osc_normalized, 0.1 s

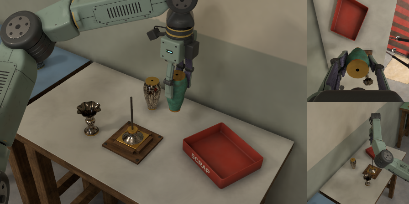R 731 -140 1034, -1 1 -100, -100 -5 1, 55. Base. Camera 58 -570 1604, 63 47 -62, 60 -80 0

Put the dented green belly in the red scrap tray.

[0.047, -0.120, -0.070, 0.000, 0.000, 0.000, 0.23, 0.000, 0.000, 0.000]
